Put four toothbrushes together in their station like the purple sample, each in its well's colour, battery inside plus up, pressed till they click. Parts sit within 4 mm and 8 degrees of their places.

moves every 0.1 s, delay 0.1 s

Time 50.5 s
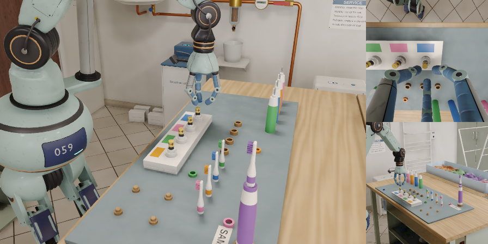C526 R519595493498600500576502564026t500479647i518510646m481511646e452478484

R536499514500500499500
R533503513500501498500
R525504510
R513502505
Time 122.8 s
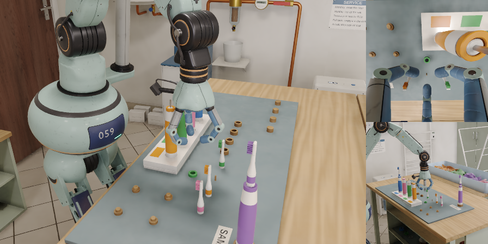C526 R506602424499600501578500563034t500475633i522513632m478513632e465482470

R501534501
R500519501
R500506500
hold
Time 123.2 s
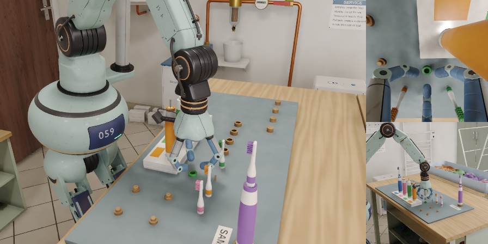C526 R507614424499600500578500563034t500475633i522513632m478513632e469486467

hold
R500506500
R500512500
R500513500
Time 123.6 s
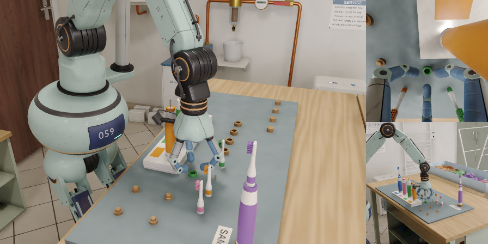C526 R507616424500600500578500563034t500475633i522513632m478513632e470488466

R500511500t500506500i496498500m504498500
R500508501
R500504500t500505500i496498500m504497500
R500502500t500503500i496498500m504497500
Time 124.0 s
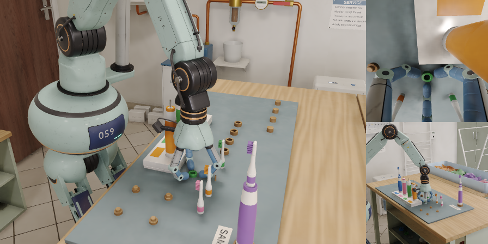C526 R507620424500600500578500563027t500480633i519511632m481511632e471490465

Rt500503500i496498500m504497500
Rt500503500i496498500m504498500
R500498500t500504500i496498500m504498500
R500490500t500499500i500499500m501500500
